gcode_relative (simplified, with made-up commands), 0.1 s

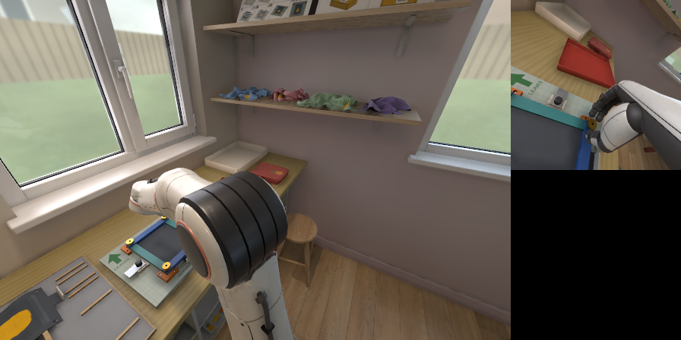R 560 -117 868, 0 0 -100, 10 -99 0, 30, tips 21 40 177, 33 92 178, 9 92 178, -14 57 94, -30 55 84. Base. Camera 8 95 1452, 64 -59 -49, -68 -73 0

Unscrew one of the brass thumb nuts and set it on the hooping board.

G91 G1 X0.0 Y0.0 Z0.0 A0.0 B0.0 C0.0 S28.8
M100 (thumb) -0.1 2.6 0.0
M100 (index) 0.0 -2.5 0.0
M100 (middle) 0.0 -1.7 0.0
